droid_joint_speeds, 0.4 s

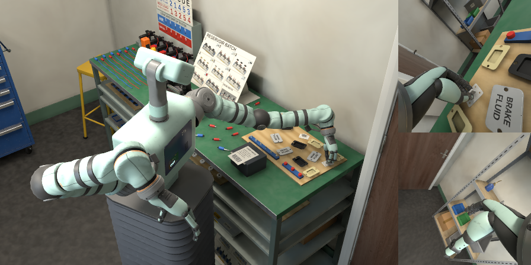R joints 44 127 -11 98 150 -94 41, 356 -433 504, 0 0 -100, 100 0 0, 81, tips 13 -10 103, 18 89 104, 3 90 105. L joints 39 43 23 41 88 -102 -46, 519 518 28, 0 0 -100, -73 68 0, 2, tips 13 -32 105, 20 -47 106, 5 -46 106. Torso joints 309. Base. Camera 746 -977 1284, -40 69 -60, 88 48 -4

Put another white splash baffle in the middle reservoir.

[0.00, 0.00, 0.00, 0.00, 0.00, 0.00, 0.00, 0.00, 0.000, 0.000, 0.000, 0.000, 0.000, 0.000, 0.000, 0.000, 0.000, -0.01, 0.00, 0.00, 0.03, 0.01, -0.02, 0.03, 1.00, 0.000, 0.003, -0.002, 0.001, -0.006, -0.002, 0.000, -0.004, -0.001, 0.000, 0.000, 0.000, 0.000]
